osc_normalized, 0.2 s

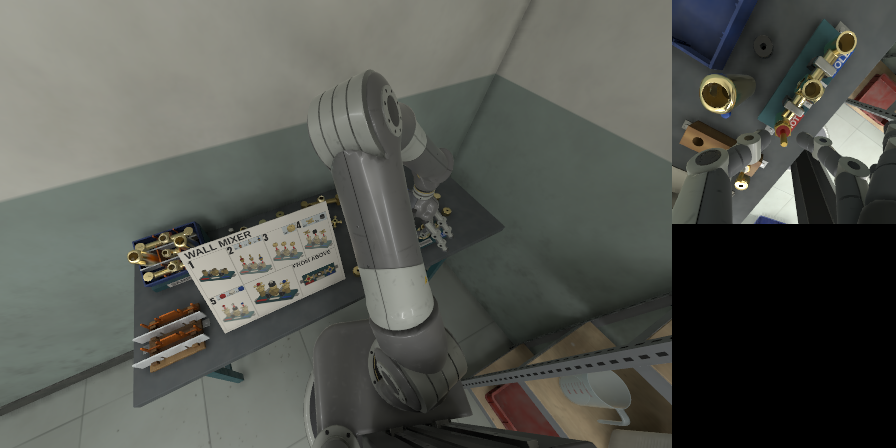R 473 -176 118, -3 -4 -100, -64 -77 5, 34, tips 0 -30 176, 30 124 157, 0 27 178, -30 124 157. Camera 13 148 819, 59 -8 -80, -13 -99 0

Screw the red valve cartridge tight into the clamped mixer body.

[-0.003, 0.005, -0.085, 0.034, -0.027, -0.005, 0.56, 0.000, 0.000, 0.000, 0.000, 0.000, 0.000, 0.000, 0.000, 0.000, 0.000, 0.000, 0.000]
